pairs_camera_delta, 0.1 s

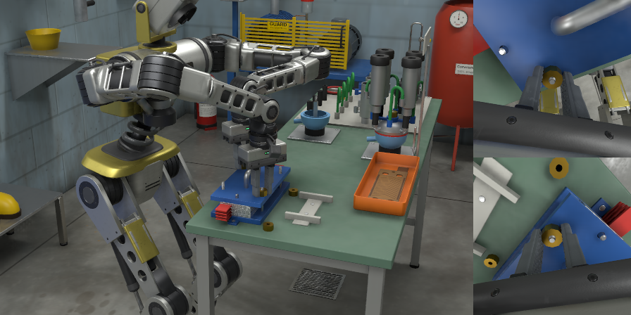R 63 80 1591, 0 93 36, -86 19 -48, 24. L 19 15 1757, 0 93 36, -85 19 -49, 24. Base. Camera 708, 0 -93 -36

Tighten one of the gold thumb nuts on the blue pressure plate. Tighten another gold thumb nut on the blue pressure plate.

R: position x=+0 y=+0 z=+0 rotation rx=+0.1 ry=+27.0 rz=+11.0 grip=-24 | L: position x=+0 y=+0 z=-1 rotation rx=+0.1 ry=+27.5 rz=+10.7 grip=-24 | base forward=+0 left=+0 turn_left=+0.0
